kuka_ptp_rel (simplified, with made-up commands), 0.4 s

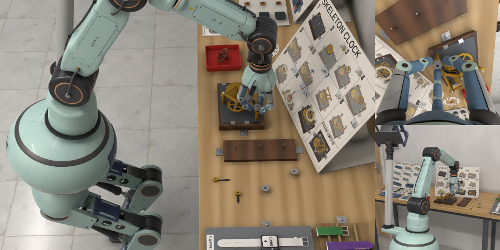R joints 9 14 93 2 61 -136, 473 -72 82, 0 0 -100, -59 81 0, 24, tips 0 -20 147, 18 10 147, -17 10 147. Torso joints 148. Base. Camera 302 -1231 1315, -2 66 -75, 100 -2 -4

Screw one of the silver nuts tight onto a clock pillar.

PTP_REL {A1 -0.03, A2 0.14, A3 -0.17, A4 -0.07, A5 0.25, A6 -26.07}
GRIP(1.7)
SET_thumb({thumb_x 0.0, thumb_y 0.5, thumb_z 0.1})
SET_index({index_x 0.1, index_y 0.0, index_z -0.7})
SET_middle({middle_x 3.3, middle_y -2.2, middle_z 0.1})
